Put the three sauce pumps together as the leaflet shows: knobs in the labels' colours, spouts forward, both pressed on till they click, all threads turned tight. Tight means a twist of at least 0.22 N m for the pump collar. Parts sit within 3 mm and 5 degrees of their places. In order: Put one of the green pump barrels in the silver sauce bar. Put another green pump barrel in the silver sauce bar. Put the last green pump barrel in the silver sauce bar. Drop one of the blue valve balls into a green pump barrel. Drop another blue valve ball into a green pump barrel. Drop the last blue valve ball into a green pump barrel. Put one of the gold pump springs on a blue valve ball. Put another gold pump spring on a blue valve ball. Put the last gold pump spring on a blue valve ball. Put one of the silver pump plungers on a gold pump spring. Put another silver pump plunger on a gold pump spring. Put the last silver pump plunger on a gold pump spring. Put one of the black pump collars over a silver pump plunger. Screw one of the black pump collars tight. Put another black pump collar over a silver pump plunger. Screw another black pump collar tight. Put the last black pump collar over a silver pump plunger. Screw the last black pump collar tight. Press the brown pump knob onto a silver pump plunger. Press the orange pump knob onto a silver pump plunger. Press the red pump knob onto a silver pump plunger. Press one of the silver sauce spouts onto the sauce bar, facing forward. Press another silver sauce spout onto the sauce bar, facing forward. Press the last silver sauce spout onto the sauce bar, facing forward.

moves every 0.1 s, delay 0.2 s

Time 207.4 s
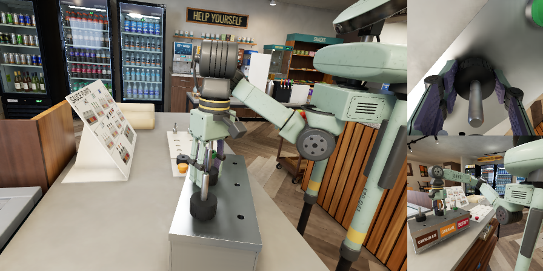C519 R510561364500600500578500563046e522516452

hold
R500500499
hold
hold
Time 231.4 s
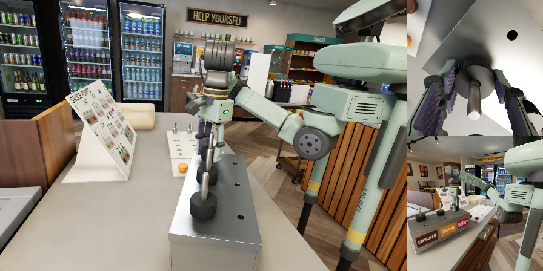C519 R512559391500600499562500422046e530527476

R499501501500556500500e519471504
R499501501500558500500e512482502
R499501501500558500500e507490501
R499501501500559499500e503496501
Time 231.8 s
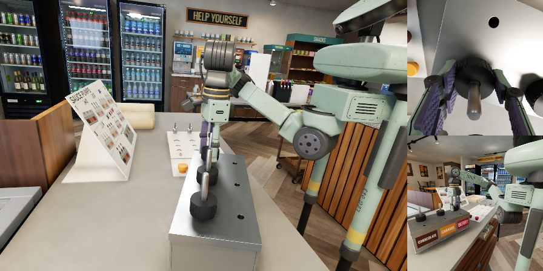C519 R512559391499600500506500400046e536517477

R499501501499557500500e500501501
R499501501499558500500e497505501
R499501500499558500500e501499501
R499501500499558500500e502499501
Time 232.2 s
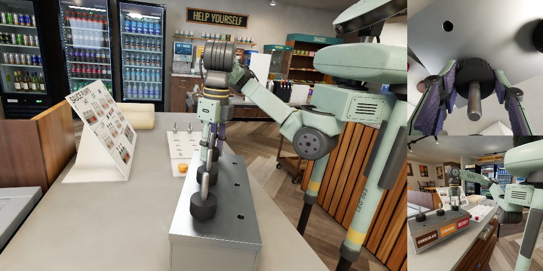C519 R512559392499600500430500428046e536517477

R499501500499557500500e500502501
R499501500499557500500e499503501
R499501500499558500500e500501501
R499501500499559500500e501500501
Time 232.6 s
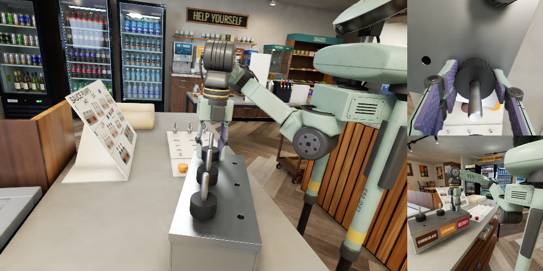C519 R512559392500600500400500503046e537517476

R499501500499557500500e502500502
R499501500499557500500e501501502
R499501500499558500500e498505502
R498501500499558501500e497506502
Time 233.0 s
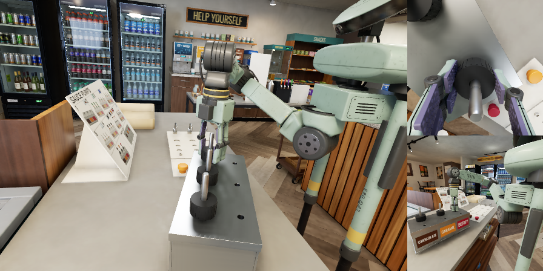C519 R512559392500600500435500576046e537516476

R498501500499558501500e502499502
R498501500499559501500e502499502
R498501500499559501500e500502502
R498501501499558501500e500503502
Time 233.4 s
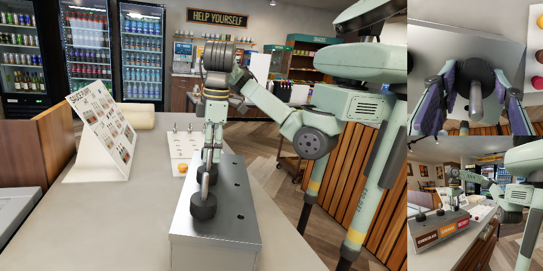C519 R512559392500600500511500599046e537516476

R498501501499558501500e501501502
R498501501499558501500
R498501501499558501500e508491502
R498501501500554501500e508490501
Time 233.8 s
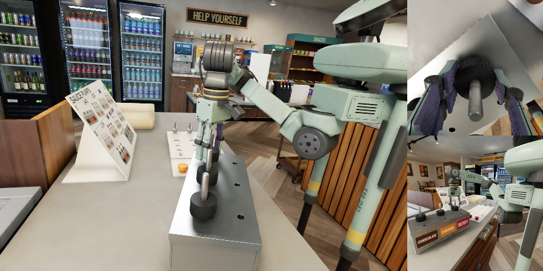C519 R512559391500600500581500558046e537515477

R498501501500534501500
R499501501500514501500
hold
hold
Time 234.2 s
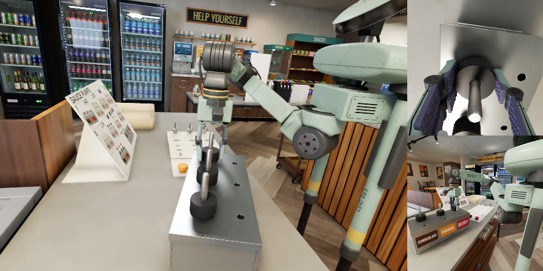C519 R512560391500600500600500501046e540512477

R498501501500500501510
hold
hold
R500500500
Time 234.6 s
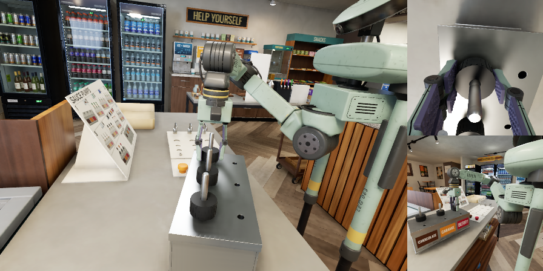C519 R511560392500600500600500500052e540512477

R501500500500496500500
R501500500500477500500
R500500500500456500500
R499500500501446501500
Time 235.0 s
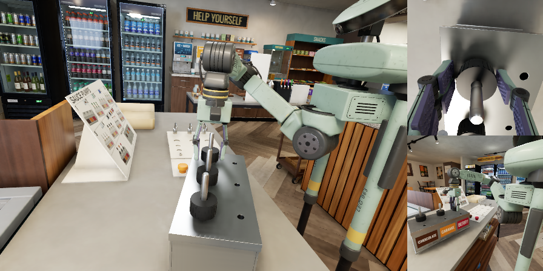C519 R512560392500600500600500506056e538515477

R500500500501443501500e482527495
R501500500501443500500e489517497
R500500500500442500500e496507499
R500500500500444500500e500500500
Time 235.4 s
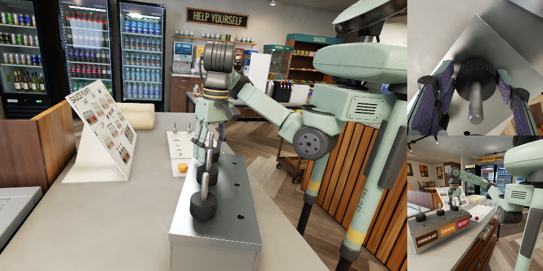C519 R511560392499600500567501575056e532525476

R500500500501444500500e501498500
R500500500501444500500e500498499
R500500499500444500500e500499500
R500500500500443500500e501499501
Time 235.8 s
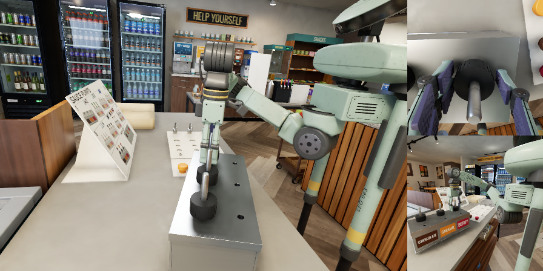C519 R511560392499600500491500600056e531525476

R500500500500443501500e498505500
R500500500500443501500e499502499
R500500500500442500500e502497500
R500500500501444500500e500499499
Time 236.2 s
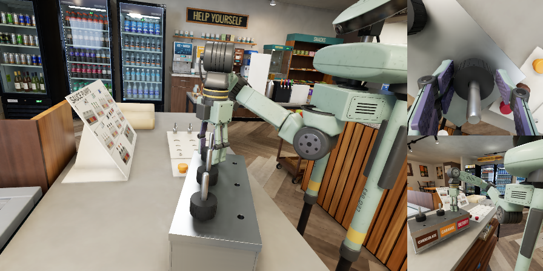C519 R511560392499600499420500560056e531526476

R500500500501442500500e500499500
R500500500500443501500e502497501
R500500500500443501500e500501501
R500500500500444500500e499502500
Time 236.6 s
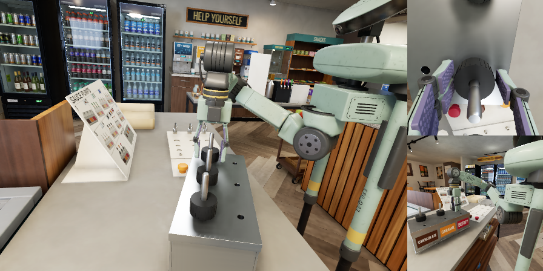C519 R511560392500600500402500481056e532525476

R500501500501443500500e498503499
R500500500501442500500e499501499
R500500499500443500500e502496500
R500500500500443500500e501499501
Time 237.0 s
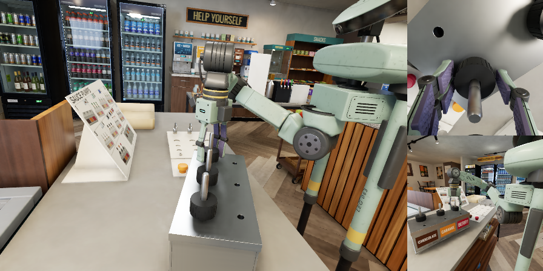C519 R511560392499600500447500415056e531526476

R500500500500443500500e500501501
R500500500500443500500e501498501
R500500500500446501500e499502500
R500500500500465501500
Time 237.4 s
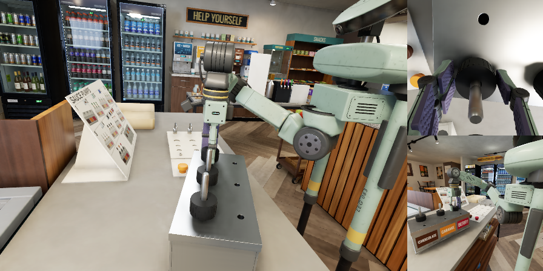C519 R511560392500600500525500403056e531525476

R500500500500487500500
hold
R500500500500500500460
R500500500500500500460
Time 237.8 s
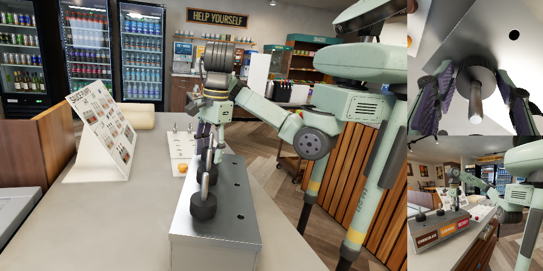C519 R511560392499600500563500422056e530527476

R500500500500500500460
R500500500500500500460
R499500501501501500460
R499500501500501500490
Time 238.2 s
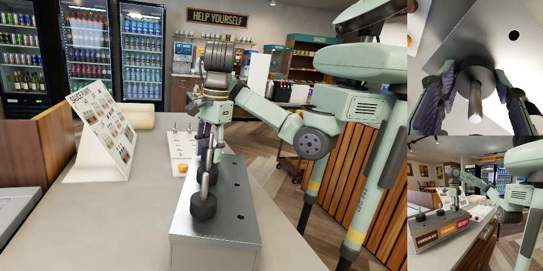C519 R512560391499600499563500422047e530527476

R499500501500500500490
R499500501500500500490
R499500501500504500500
R499501501500523500500e508487503
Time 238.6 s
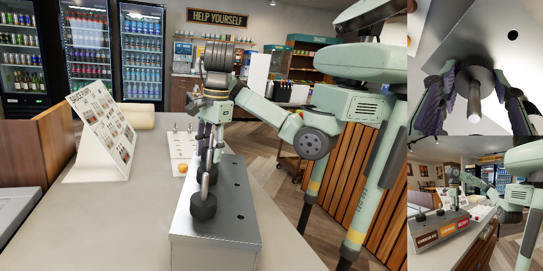C519 R512560391500600499563500422046e530527476

R499501501500544500500
R499501501500556500500e519471504
R499501501500559500500e515478503
R499501501500558500500e507490501
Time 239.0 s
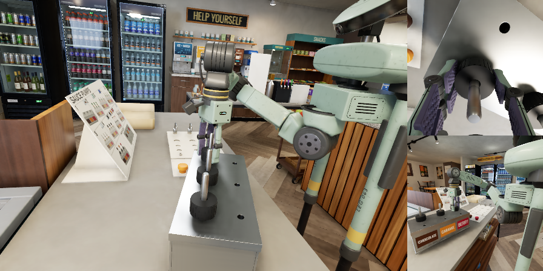C519 R512560391499600499526500404046e535520477

R499501501500558500500e502497501
R500501501499557500500e501499501
R500501501499559500500e501499501
R500501501499559500500e501501501
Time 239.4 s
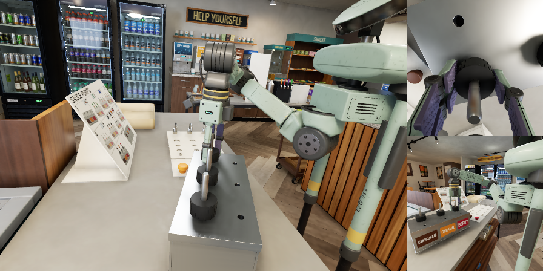C519 R512560392499600500447500415046e537517477

R499501500499558500500e499504501
R499501500499557500500e501500501
R499501500499557500500e502498502
R499501500499558500500e500502502
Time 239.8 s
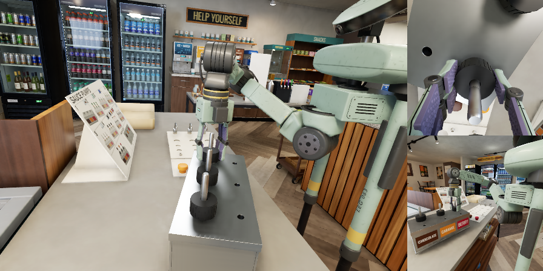C519 R512560392500600501401500483046e537517477

R499501500499557500500e498505501
R499501500499558500500e501500501
R499501500499558500500e501500501
R499501500499557501500e499503501
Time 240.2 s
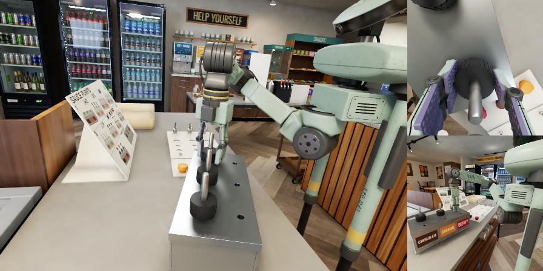C519 R512560392500600500421500561046e537517477

R498501500499556501500e499503501
R498501500499558500500e501500501
R498501500499557500500e501500502
R498501500499558501500e501500502
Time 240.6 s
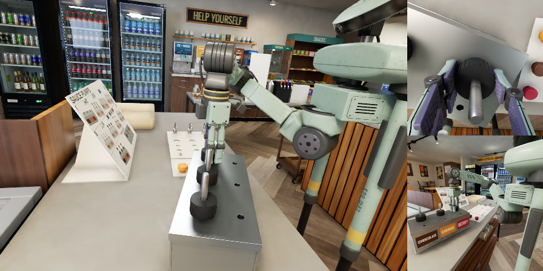C519 R512560392500600500491500600046e537517477

R498501500499558501500e501501502
R498501501499557501500e499505502
R498501501499557501500
R498501501499557501500e507492502
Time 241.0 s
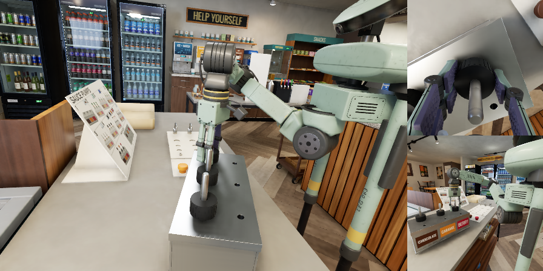C519 R512560391500600500568500573046e536517476

R498501501499554501510e507492502
R498501501500534501500
R498500501500514501500
hold
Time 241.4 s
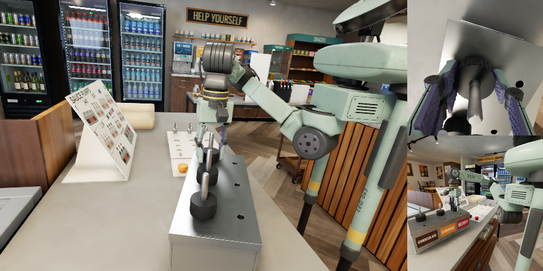C519 R512560391500600500600500505046e539513477

R499500501
hold
R500500500500496501500
R500500500500480500500
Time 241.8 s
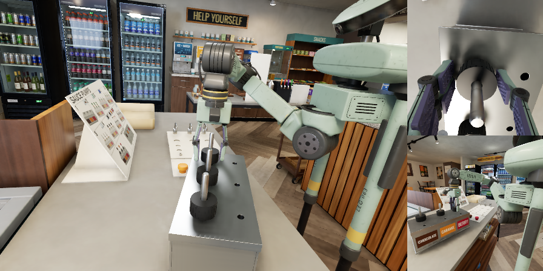C519 R511560392500600500600500499056e539513477

R500500500500463500500
R500501500500454500500
R500501500501452500500
R500500500501452500500e487521496
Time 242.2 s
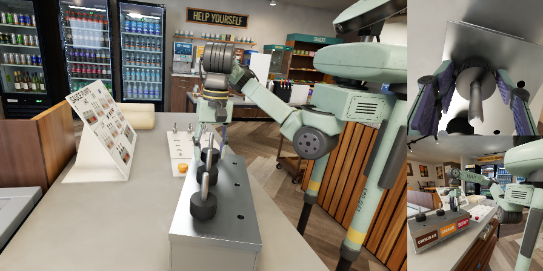C519 R511560392499600499594501534056e535521477

R500500500500452500500e495508498
R500500500500453500500e497505499
R500500500501453501500e500499500
R500500499501452501500e501498500
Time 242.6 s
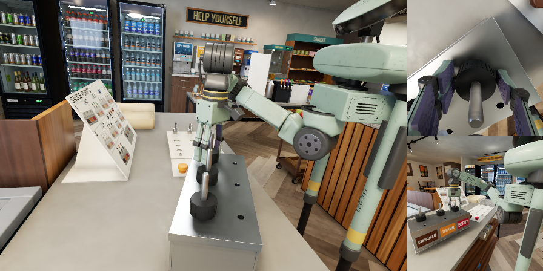C519 R511560392500600499551501586056e531526476

R500500500500456500500e503495501
R500500500500471500500
hold
hold
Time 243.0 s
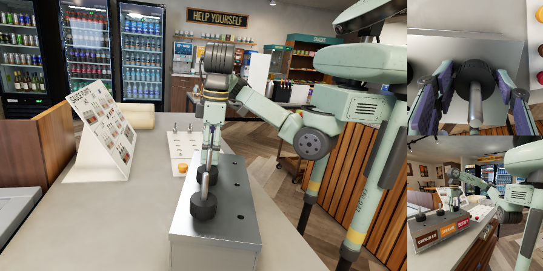C519 R511560392499600500488500599056e532525476

R500500500500500500460
R500500500500500500460
R500500500500500500460
R500500500500500500460
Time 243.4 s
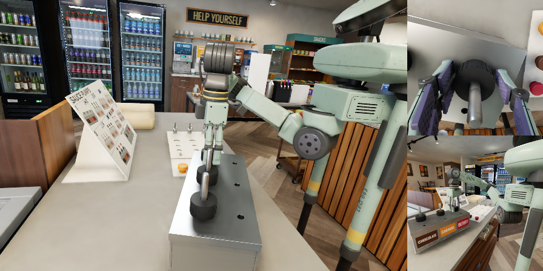C519 R511560392499600500484500599053e532525476

R500500501500500500490
R500500501500500500490
R500500501500500500490
hold
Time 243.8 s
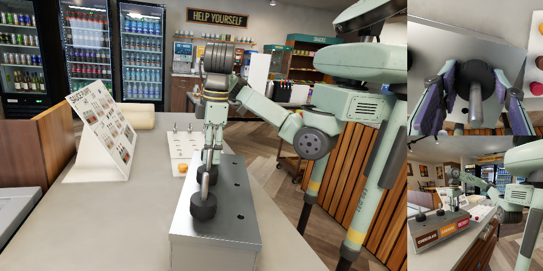C519 R511560391499600500484500599046e531525476

R500500501500503500500
R500500501500518500500
R500500501500534499500e511482503
R500500501500542499500
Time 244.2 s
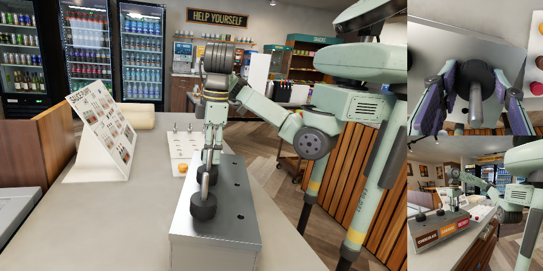C519 R511560391499600500488500599046e532524476

R500500500500544500500
R500500500499544500500e506492501
R500500500499542500500
R500500500499533500500e501501501
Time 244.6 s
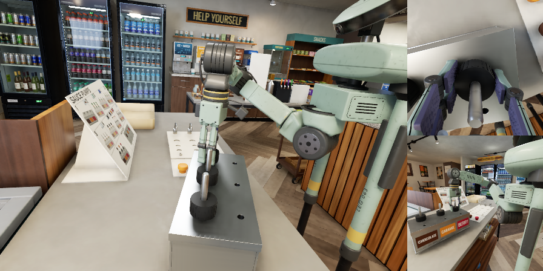C519 R511560392499600500546500589046e537517477

R500500500499525500500e497506501
R500500500499520500500
R500500499499518500500
R499500499499513500500
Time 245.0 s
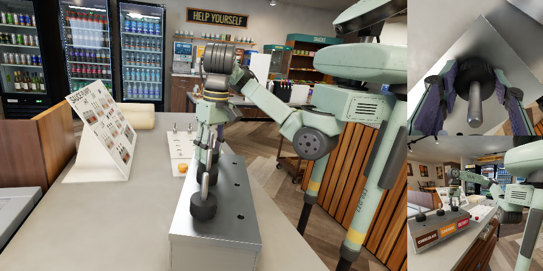C519 R512561392499600501580500560046e537517477

hold
hold
R499500499499504500510
hold
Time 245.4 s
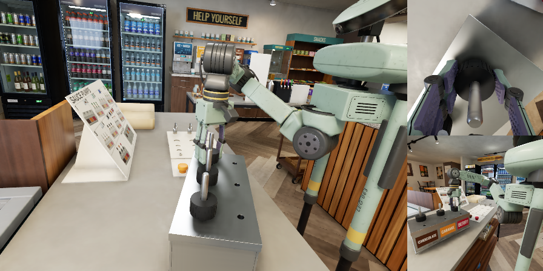C519 R512561392499600501586500551046e537516477

R499500500499503500500
R500500500
hold
hold
